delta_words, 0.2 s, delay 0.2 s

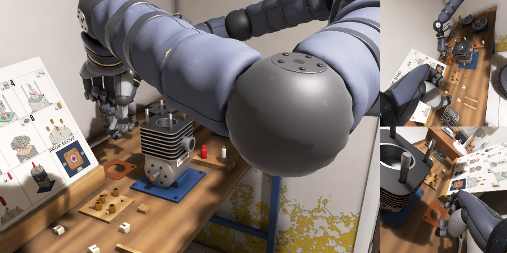R -181 487 994, 2 100 2, -53 3 -85, 19, tips 17 23 106, 17 69 108, 6 43 74, -10 41 66, -21 39 60. L -122 285 650, 0 100 0, 28 0 -96, 25, tips 15 -19 125, 15 -74 126, 6 -43 74, -10 -40 66, -22 -39 60. Base. Camera 1380, -1 42 91, 100 1 0

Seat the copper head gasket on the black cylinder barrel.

R left 11 down 33 away 13 tipnear 1 cw 1 tipleft 1 close 3t500502500i500499500m500501500r500499500l499500500 L right 0 close 1t500501500m500500500r500500500l500500500 B500500500
